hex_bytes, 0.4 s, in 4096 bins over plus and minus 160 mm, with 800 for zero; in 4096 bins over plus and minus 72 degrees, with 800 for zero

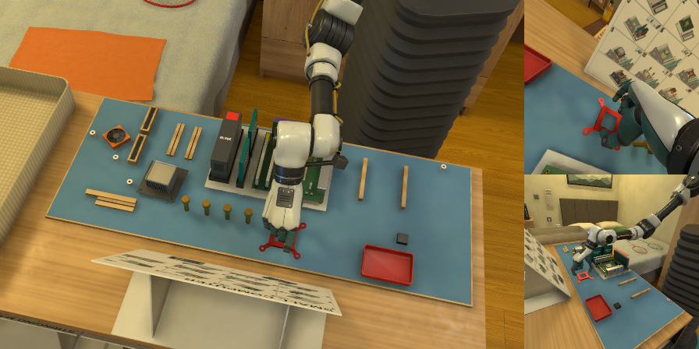R 115 1067 560, 10 99 -1, -21 1 -98, 42, tips 14 8 118, 15 86 119, 6 44 75, -10 40 66, -21 39 59. Base. Camera 1113, 4 83 55, 100 -5 0

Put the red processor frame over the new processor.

80380B81E8008008008DB800800800800800800800800800800800800800800800800800800
